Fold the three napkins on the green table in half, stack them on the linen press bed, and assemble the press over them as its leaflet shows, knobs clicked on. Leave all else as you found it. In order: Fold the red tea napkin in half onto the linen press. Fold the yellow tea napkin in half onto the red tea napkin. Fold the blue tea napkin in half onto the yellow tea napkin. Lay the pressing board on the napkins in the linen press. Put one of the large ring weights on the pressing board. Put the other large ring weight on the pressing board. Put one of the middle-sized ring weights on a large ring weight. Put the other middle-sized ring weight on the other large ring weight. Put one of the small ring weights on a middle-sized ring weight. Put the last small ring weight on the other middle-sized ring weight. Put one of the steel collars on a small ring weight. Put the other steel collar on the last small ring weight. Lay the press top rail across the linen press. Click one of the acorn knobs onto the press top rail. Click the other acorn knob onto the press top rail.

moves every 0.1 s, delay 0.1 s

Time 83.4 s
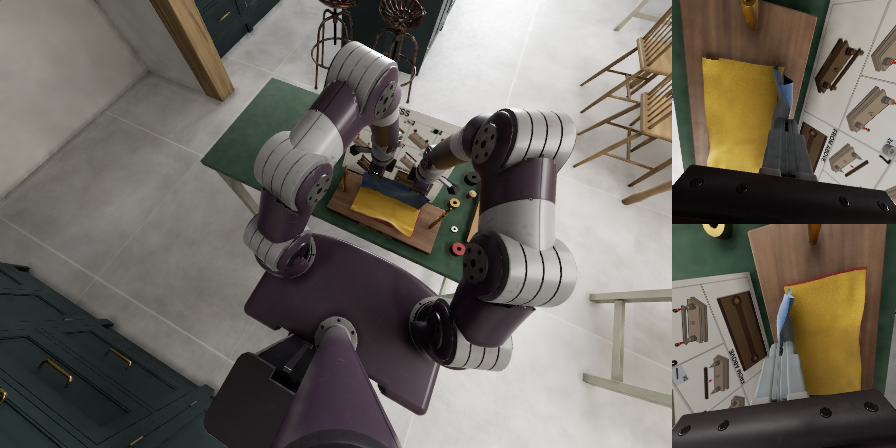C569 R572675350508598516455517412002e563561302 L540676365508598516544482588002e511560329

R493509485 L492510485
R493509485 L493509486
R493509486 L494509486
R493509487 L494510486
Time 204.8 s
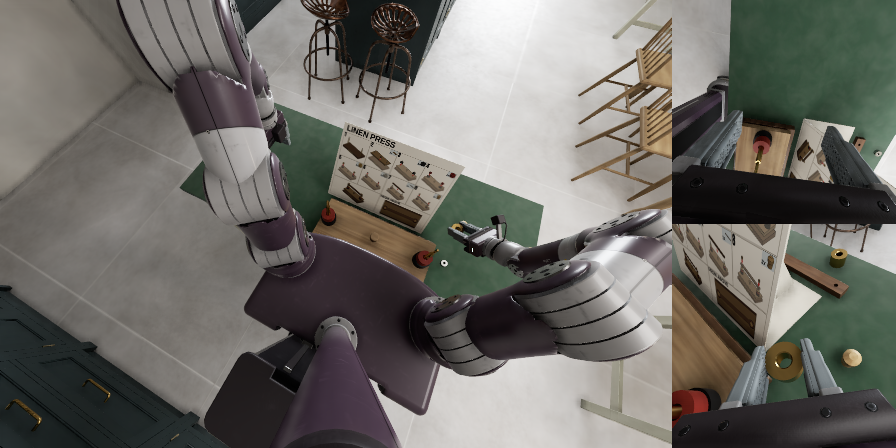C569 R605680317468567567590500544039e610576271 L458641361500600500545500590092e467534313

R484464481501494500500
R483464480500495500500
R482465480500495501500
R481466480500494501500
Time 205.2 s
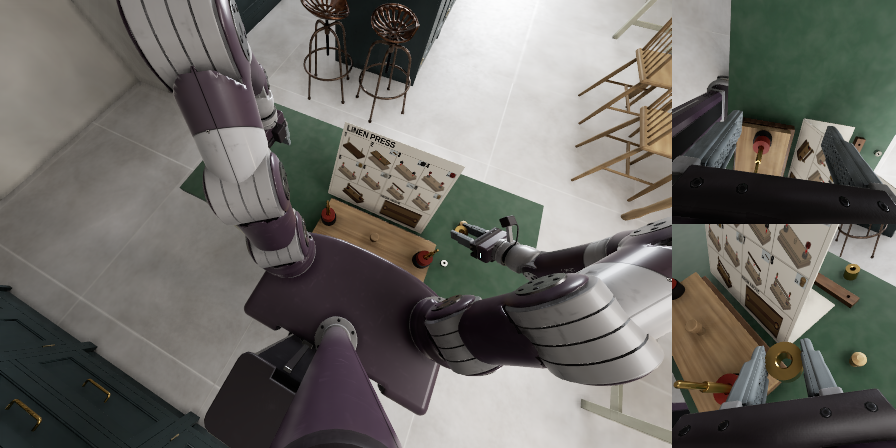C569 R599666310464567564587499550039e604562264 L458641361500600500545500590092e467534313

R476471479500493501500
R471478478500493501500
R466488478501493501500
R463496479501493501500
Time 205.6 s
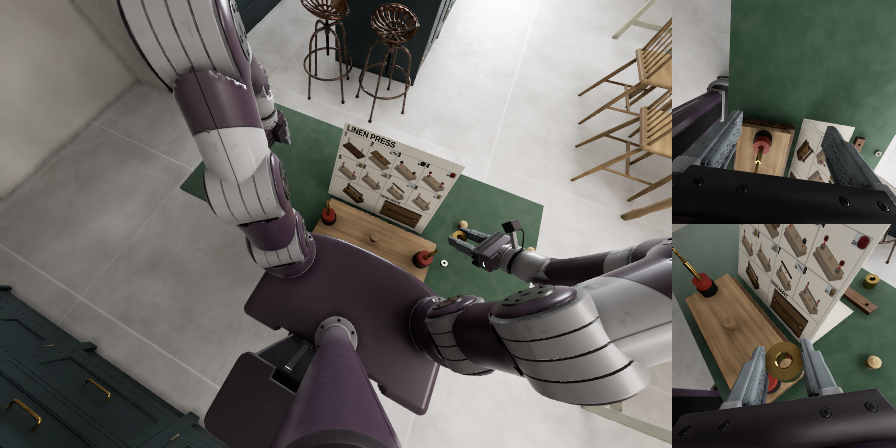C569 R589655301458567561582499557039e596551258 L458641361500600500545500590092e468534313

R469500483500495501500
R478501488500496501500
R489501494
hold
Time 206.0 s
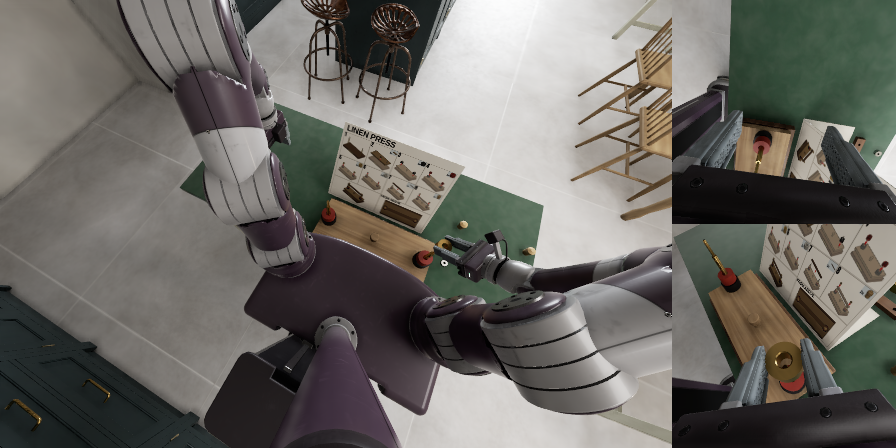C569 R577656295454567559578500562039e592550256 L458641361500600500545500590092e468534313

R500499499
hold
R499499499
R499501499
R499504499
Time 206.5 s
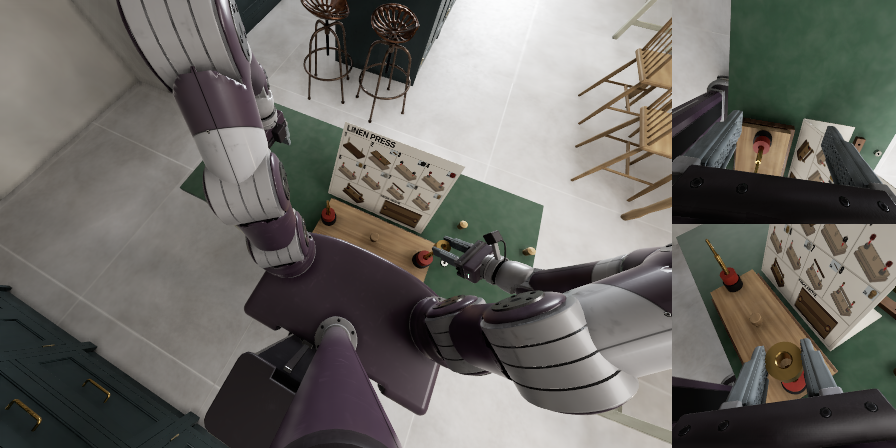C569 R577656295454567558578500562039e592550256 L458641361500600500545500590092e468534313

R500505499
R500505499
R500505499
R499505499
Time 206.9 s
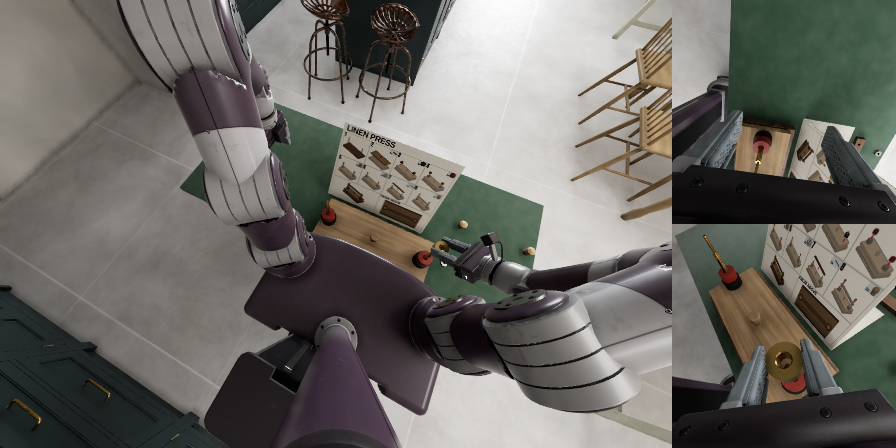C569 R577658295453567558578500562039e593552256 L458641361500600500545500590092e468534313

R500504499
R500504499
R500505499
R500505499
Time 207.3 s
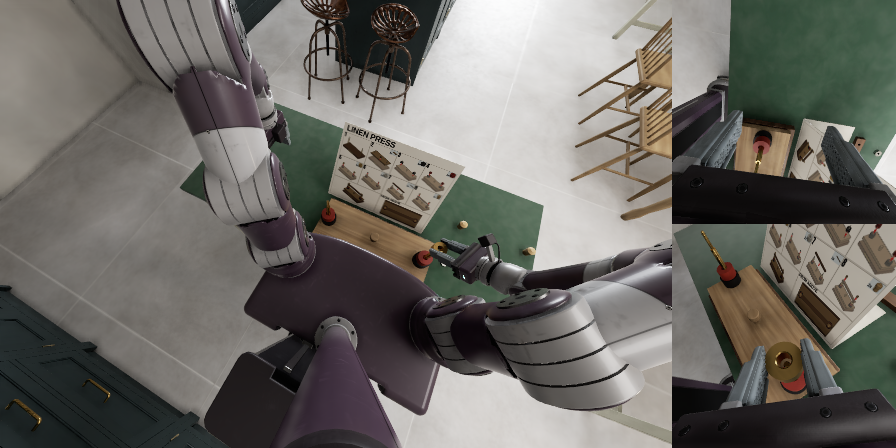C569 R577661295453567558578500562039e595554257 L458641361500600500545500590092e468534313

R500505499
R499505499
R499505499
R500504499
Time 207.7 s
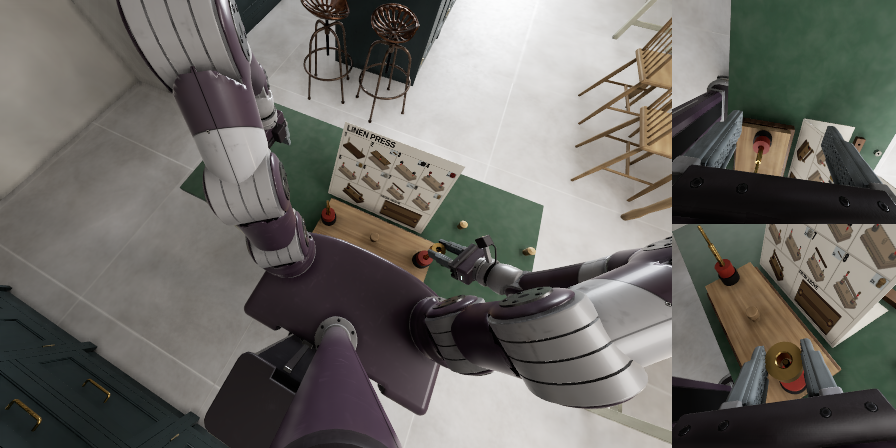C569 R577663295453567558578500562039e596556258 L458641361500600500545500590092e468534313

R500504499
R500505499
R500505499
R500505499
